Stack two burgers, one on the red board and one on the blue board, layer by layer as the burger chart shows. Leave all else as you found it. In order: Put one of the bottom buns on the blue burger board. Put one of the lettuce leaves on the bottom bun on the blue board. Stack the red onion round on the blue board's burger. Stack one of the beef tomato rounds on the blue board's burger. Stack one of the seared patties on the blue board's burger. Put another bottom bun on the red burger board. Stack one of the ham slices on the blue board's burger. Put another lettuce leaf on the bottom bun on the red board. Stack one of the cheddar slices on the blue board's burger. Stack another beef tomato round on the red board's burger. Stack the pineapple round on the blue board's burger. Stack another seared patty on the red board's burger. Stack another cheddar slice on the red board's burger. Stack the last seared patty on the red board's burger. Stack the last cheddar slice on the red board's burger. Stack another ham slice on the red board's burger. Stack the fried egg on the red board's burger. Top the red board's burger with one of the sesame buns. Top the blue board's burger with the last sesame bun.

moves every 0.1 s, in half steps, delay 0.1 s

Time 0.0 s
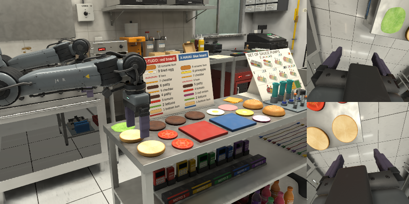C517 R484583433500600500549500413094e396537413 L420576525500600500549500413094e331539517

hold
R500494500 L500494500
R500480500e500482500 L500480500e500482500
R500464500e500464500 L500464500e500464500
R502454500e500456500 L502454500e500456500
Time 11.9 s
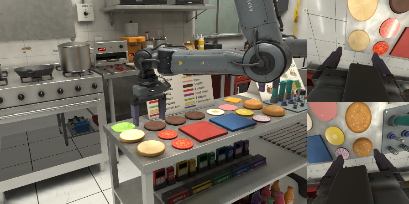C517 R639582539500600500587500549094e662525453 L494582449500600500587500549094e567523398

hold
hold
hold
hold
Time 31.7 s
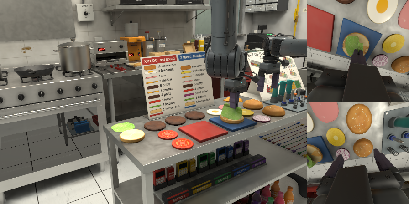C517 R638581540500600500587500549094e662524454 L589594511500600500579500562004e550527429

L531522525
L512518511
L497518497
L490520489
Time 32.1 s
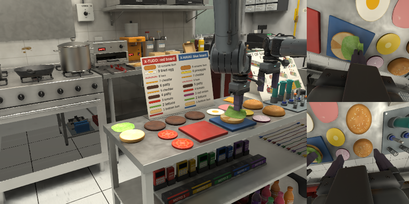C517 R638581540500600500587500549094e662524454 L594599515500600500579500562004e555526435

L490518491
L491516494
L493516494500500500533
hold
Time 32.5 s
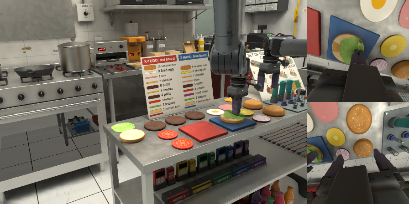C517 R638581540500600500587500549094e662524454 L592602514500600500579500562004e555526434

hold
hold
hold
hold
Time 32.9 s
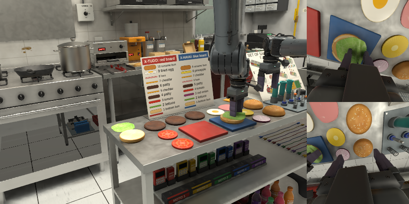C517 R638581540500600500587500549094e662524454 L592603513500600500579500562036e555526433

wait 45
L500486500
R499502498 L498470499500502500500
R490510483 L491456494
R478522463 L480454482500504500540
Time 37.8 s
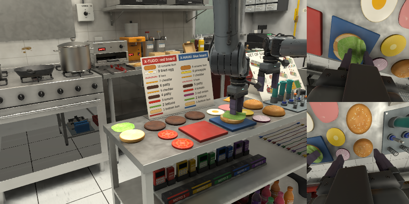C517 R637582540500600500587500549094e662524453 L591599513500600501579500561037e553527432

R466536441 L458470464500504500540
R458548429 L437490449500504500540
R454554422 L423502439498504499540
R457554427 L419504438498504499540
